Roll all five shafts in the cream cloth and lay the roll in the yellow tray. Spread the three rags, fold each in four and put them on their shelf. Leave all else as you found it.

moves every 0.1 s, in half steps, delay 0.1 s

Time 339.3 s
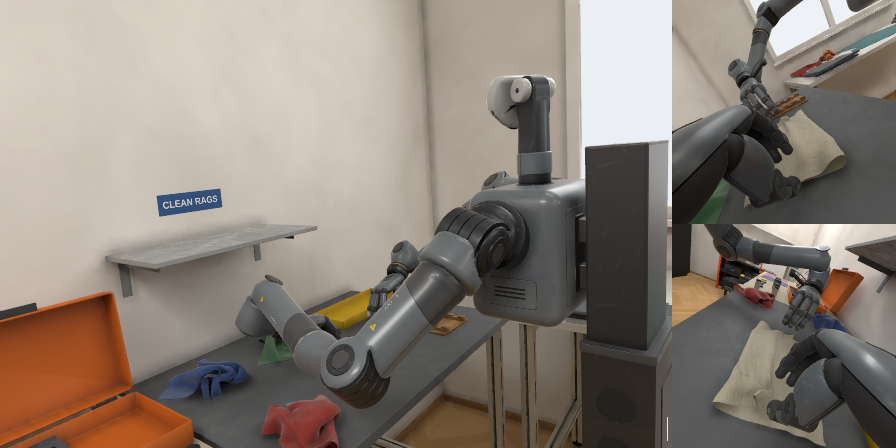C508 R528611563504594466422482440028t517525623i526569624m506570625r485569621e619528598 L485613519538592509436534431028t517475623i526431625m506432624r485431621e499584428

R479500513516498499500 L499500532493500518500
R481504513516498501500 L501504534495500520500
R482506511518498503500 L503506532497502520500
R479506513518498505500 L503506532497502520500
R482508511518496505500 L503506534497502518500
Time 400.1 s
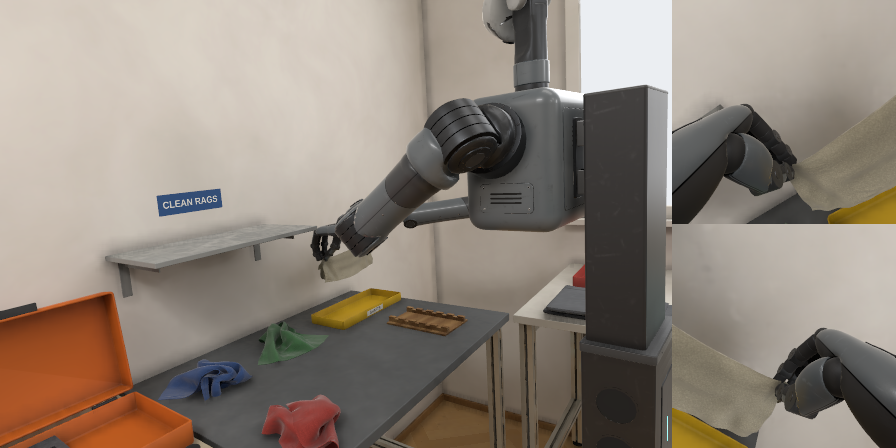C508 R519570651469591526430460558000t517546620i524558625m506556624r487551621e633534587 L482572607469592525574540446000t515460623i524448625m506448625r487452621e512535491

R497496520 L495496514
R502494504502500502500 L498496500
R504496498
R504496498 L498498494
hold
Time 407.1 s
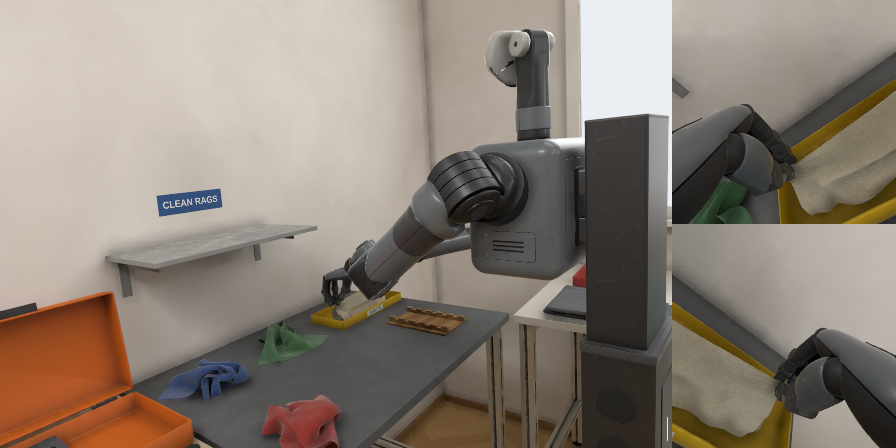C508 R525607647480597515425475561000t517546620i524558625m506556624r487551621e633555587 L489608602481597515578525443000t515460623i524448625m506448625r487452621e515560490

R490508508498500496500 L490508508496500496500
R490504508496500498500 L490508508
R492506508496500496500 L490508508498500498500
R492508508498500496500 L492508508496500496500
R490510506498500496500 L490510506496500496500
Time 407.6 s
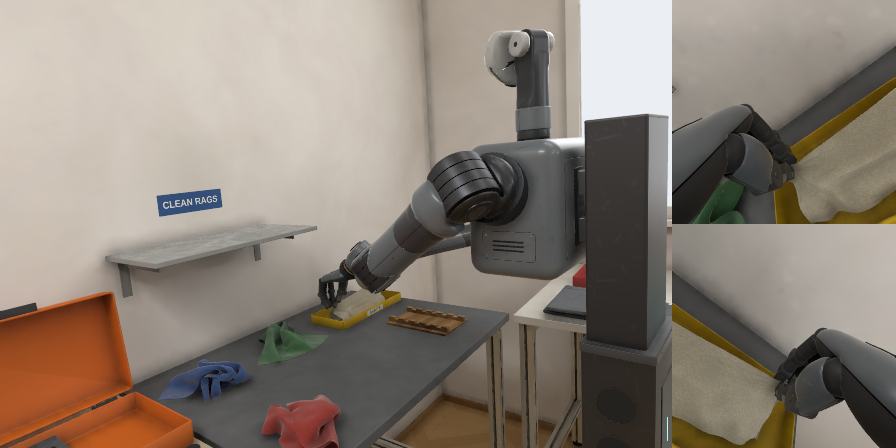C508 R523609649484598513424480562000t517546620i524558625m506556624r487551621e628554588 L486611604484598512579520442000t515460623i524448625m506448625r487452621e517558494

R492510508496500496500 L492510506496500496500
R494510506496500496500 L492510506498500496500
R492510506496500496500 L492510506498500496500
R494512506 L494512506496500496500
R494510506498500496500 L494512506496500496500
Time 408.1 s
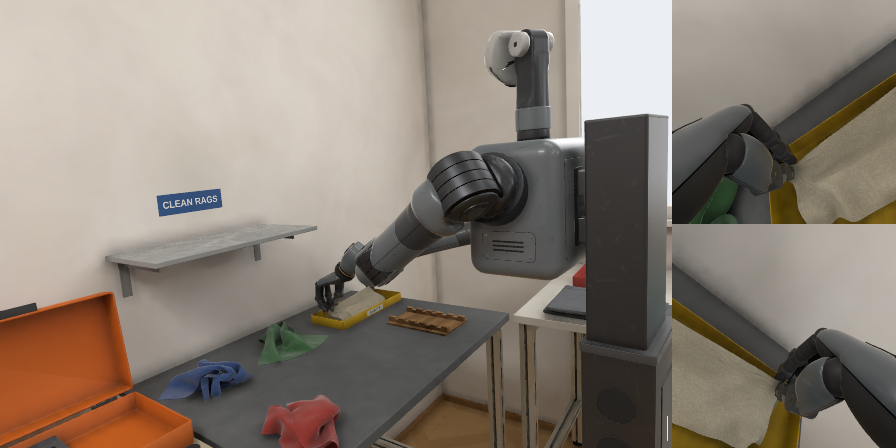C508 R520612651487599509423484562000t517546620i524558625m506556624r487551621e622553588 L484614606488599509580515442000t515460623i524448625m506448625r487452621e520555498

R494512504496500496500 L494512506496500496500
R494510504496500496500 L494510504
R496504504 Le500490508
L496502500
hold
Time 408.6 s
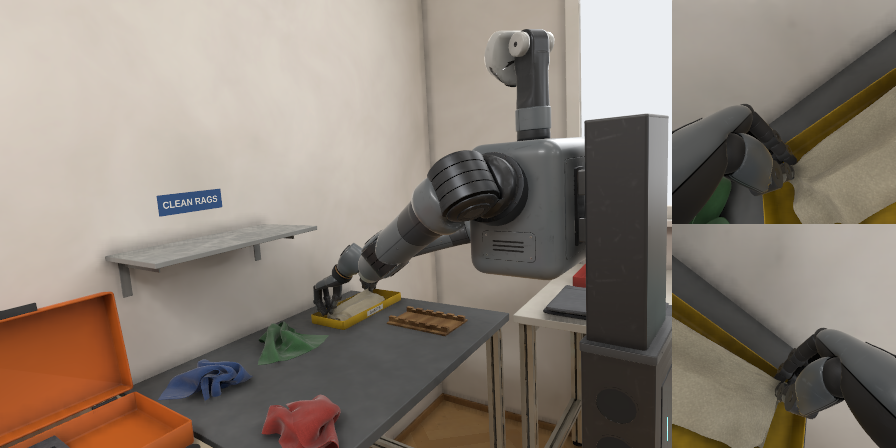C508 R519615652491599507423488563000t517546620i524558625m506556624r487551621e618552588 L483616607490599507580512441000t515460623i524448625m506448625r487452621e523552502

R500500500
hold
hold
hold
hold
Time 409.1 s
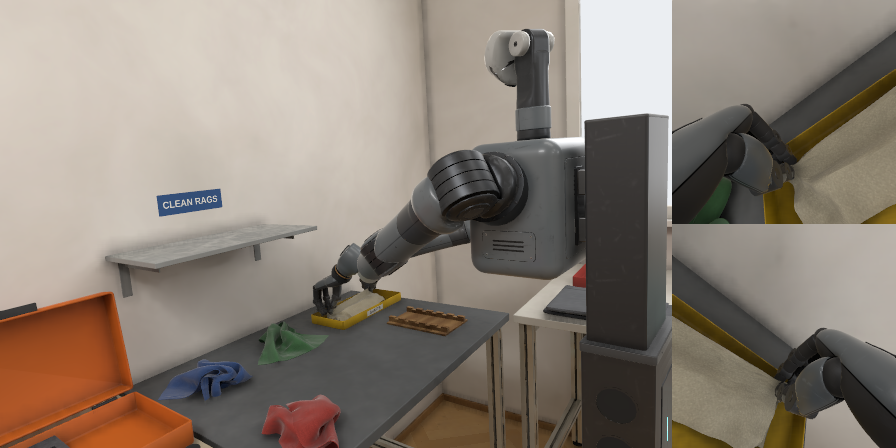C508 R519615652490599507423488563000t517546620i524558625m506556624r487551621e618552588 L482616607490599507580512441000t515460623i524448625m506448625r487452621e523552502

hold
hold
hold
hold
R498504500 L500504500
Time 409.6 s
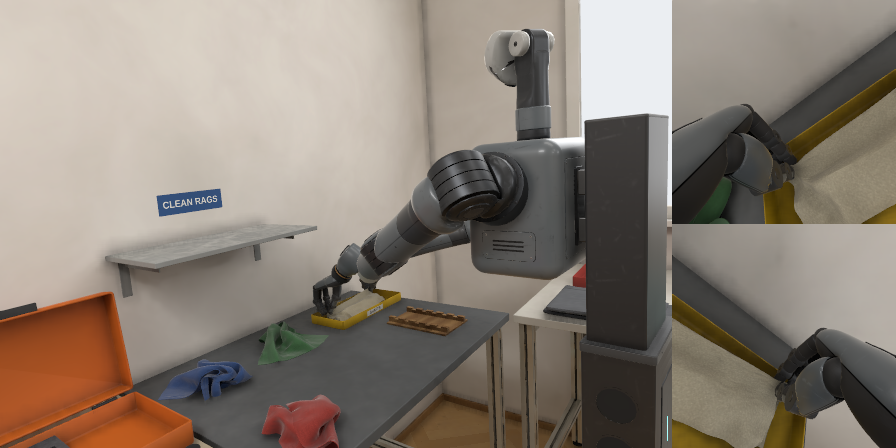C508 R519615652490599507423488563000t517546620i524558625m506556624r487551621e618552588 L482616607490599507580512441000t515460623i524448625m506448625r487452621e523552502

R498506502 L500506502
R498508502 L498508504500502498500e504492508
R498508504 L498508502e500492508
R496508504 L496508502e506492508
R496506502 L498506502e510494508
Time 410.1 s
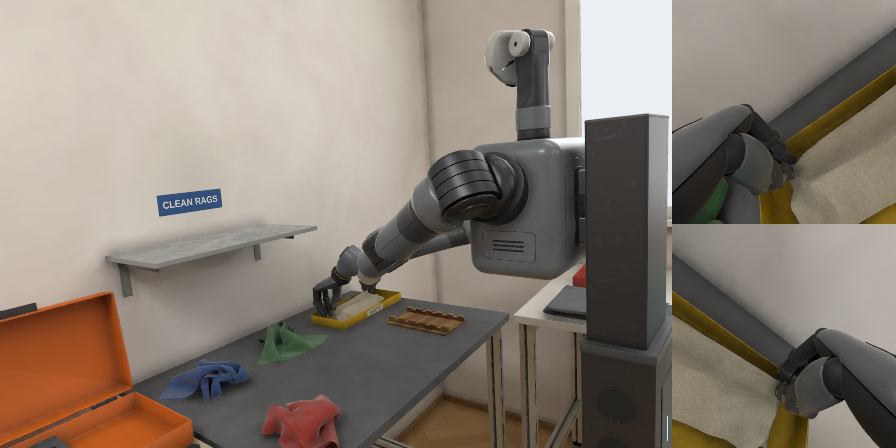C508 R518617653490599507423488563000t517546620i524558625m506556624r487551621e616552588 L482618608491599507580511441000t515460623i524448625m506448625r487452621e524550503

R498506500t502511495i499488495m500495497r500504500 Lt504480491i499514494m500504497r500496500e504498504
Rt501495500i500498498m500503499r499510500 L500502500t503498498i500497500m500495499r499487501
Rt500484503i501506500m500508500r499508499 Lt502510501i501489499m500489500r499484500
Rt500482504i501507501m500509501r499510500 Lt502513501i501487500m500489500r499488500
Rt500486503i501507501m500506501 Lt501513502i501489499m500492501r499493499
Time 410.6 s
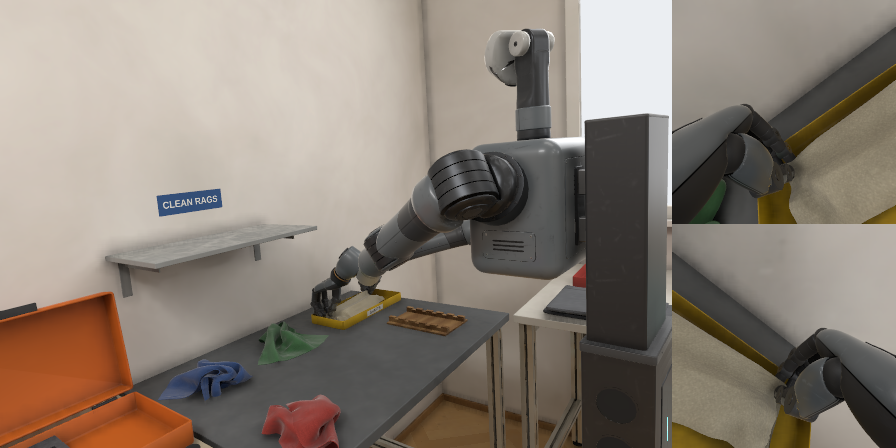C508 R518618653490599507423488563013t517533623i525563624m506563624r486561621e616553587 L482619608491599507580511441012t517467623i525439625m506438624r486437621e525550504

Rt500495501i500503500 Lt500505501i500496500r500497500
hold
R500500500 Lt500499500
Lm500498501
hold
hold
Lm500497500
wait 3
R502486502t500496500i500503500m500504500r500504500 L498488498t500504500i500496500m500493501r500496500
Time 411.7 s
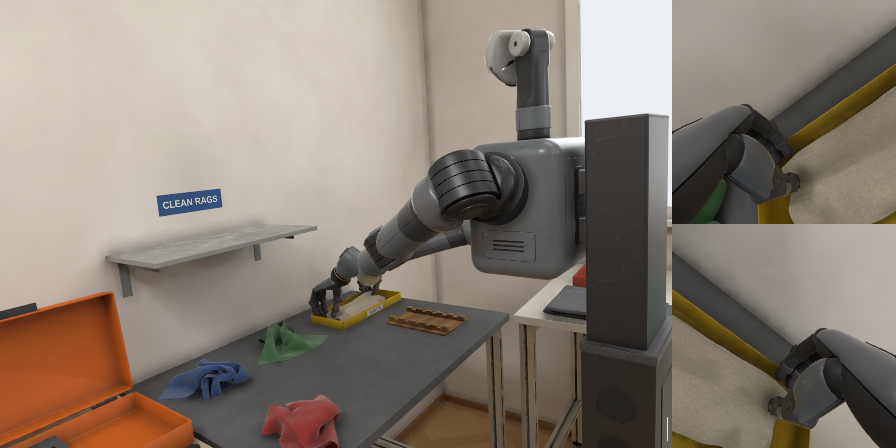C508 R518618653490599507423488563021t517528624i525566625m506565625r486565621e616553587 L482618608491599507580511441021t517472624i525435625m506435624r486434621e525550504

R504472504 L496472496m500493501
R506462500502502502500i500503500 L498464492500500502500m500497500
R508460496e530486511 L503462488502500504500m500501500
R512462493504500504500 L507460484504500504500
R512464493504498506500 L509462482504500504500m500502500
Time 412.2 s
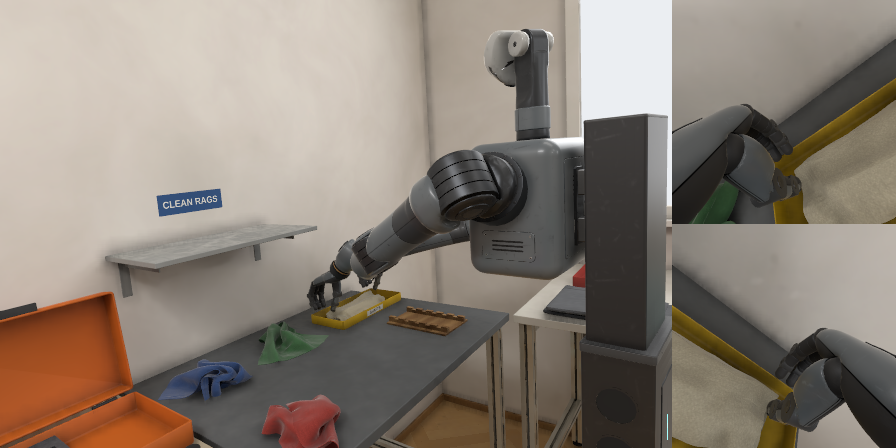C508 R520609653489599509424486563028t517524624i526569625m506569625r485569621e622550590 L482610606489599508580514441029t517476624i526431625m506430625r485431621e514552497

R514466489504500506500 L509464484504500506500
R514466489506500506500 L509466484504500506500e471500475
R512468489 L509468484504500506500
R510472490504500504500 L509472486504500504500
R506484494 L504486492
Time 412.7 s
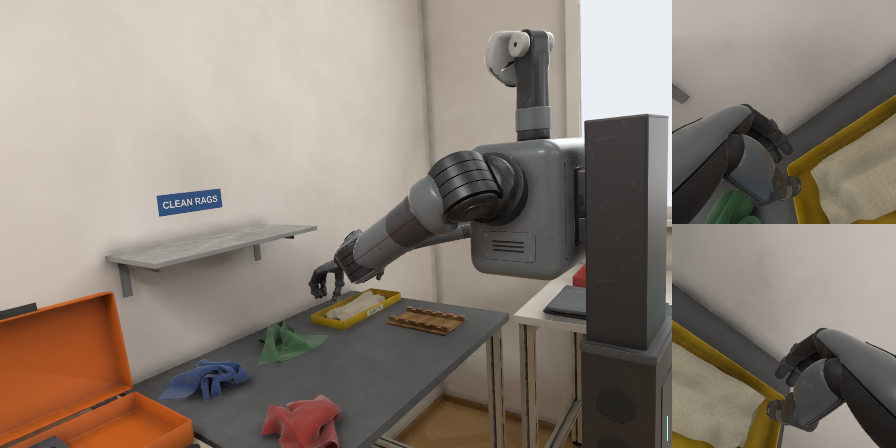C508 R524599650484598514424479562028t517524624i526569625m506569625r485569621e632549591 L484600601483598513579521442028t517476624i526431625m506431625r485430621e507553490

L502496498
L500500500
hold
R500500498 L498500498500502500500
R500498490500498500500 L496500494502504502500
